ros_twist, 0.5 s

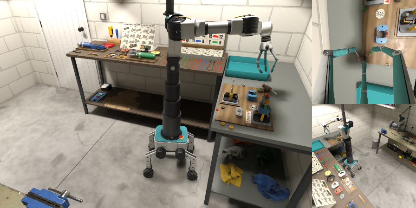R 667 -30 1041, 16 -28 -95, -68 67 -31, 56, tips 0 -35 199, 30 17 200, -30 18 199. Base. Camera 22 -1445 1658, -9 83 -54, 100 9 -2

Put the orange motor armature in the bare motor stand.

twist: {linear: {x: 0.117, y: 0.071, z: 0.002}, angular: {x: -0.03, y: -0.33, z: -0.61}}
gripper: {position: 0.056}
thumb: {thumb_x: 0.000, thumb_y: 0.000, thumb_z: 0.000}
index: {index_x: 0.000, index_y: 0.000, index_z: 0.000}
middle: {middle_x: 0.000, middle_y: 0.000, middle_z: 0.000}
cmd_vel: {linear: {x: 0.000, y: 0.000}, angular: {z: 0.000}}
